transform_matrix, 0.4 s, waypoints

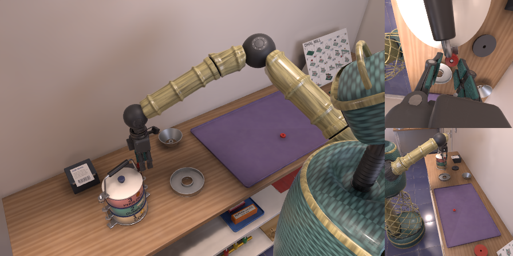R 729 197 207, 0 0 -100, 96 -30 0, 37. Base. Camera -46 583 1087, 59 -49 -65, -65 -76 -3
matrix: 0.295 0.955 -0.002 0.729 0.955 -0.295 -0.003 0.197 -0.003 -0.001 -1.000 0.207; gripper: 0.037
base: 0.000 0.000 0.000

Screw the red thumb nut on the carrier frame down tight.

matrix: -0.012 1.000 -0.002 0.735 1.000 0.012 -0.003 0.196 -0.003 -0.002 -1.000 0.207; gripper: 0.000
